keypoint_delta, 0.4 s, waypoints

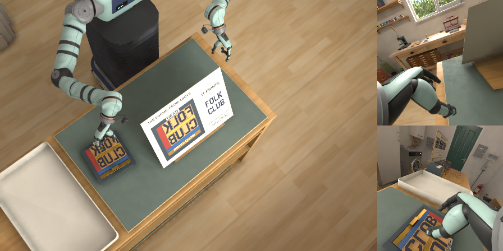R -246 1645 497, 25 90 -35, -80 -1 -60, 30, tips 13 10 105, 12 68 105, 5 36 62. L 240 1662 941, -21 91 -36, -86 0 51, 41, tips 12 -3 104, 12 -77 105, 5 -36 62. Base. Camera 1814, 5 94 34, 100 -6 0

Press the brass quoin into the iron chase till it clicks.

done
